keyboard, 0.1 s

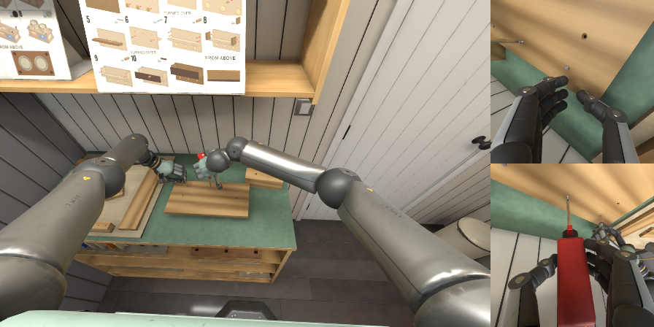R -167 581 511, -37 76 54, -84 -2 -54, 35, tips 0 -27 144, 23 26 146, 0 26 147, -23 25 146. L -322 713 553, 49 87 10, -85 50 -19, 12, tips 0 16 144, 23 -15 146, 0 -14 146, -23 -14 146. Base. Head 2 47. Camera 1641, 0 73 68, 100 0 0

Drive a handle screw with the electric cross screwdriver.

R> f1 x15 L> z11
